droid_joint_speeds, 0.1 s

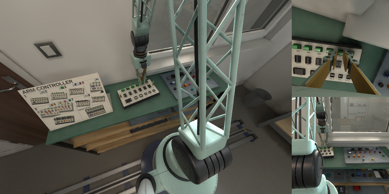R joints -3 30 126 0 25 -5, 624 34 900, 0 0 -100, 15 -99 0, 21. Torso joints 76. Base. Camera 49 187 1495, 55 -18 -82, -31 -95 0

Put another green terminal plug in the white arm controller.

[0.00, 0.05, 0.00, 0.00, -0.05, 0.00, 0.94, 0.000, 0.000, 0.000, 0.00]
